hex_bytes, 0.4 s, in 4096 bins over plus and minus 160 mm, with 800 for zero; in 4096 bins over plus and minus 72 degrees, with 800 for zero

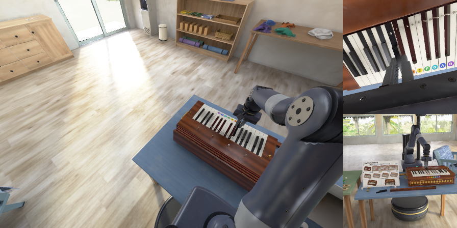R 376 577 387, 1 100 0, -81 1 59, 9. Base. Camera 775, 0 78 63, 100 0 0

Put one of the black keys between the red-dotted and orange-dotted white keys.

8058408E47F7808825FFF800800800
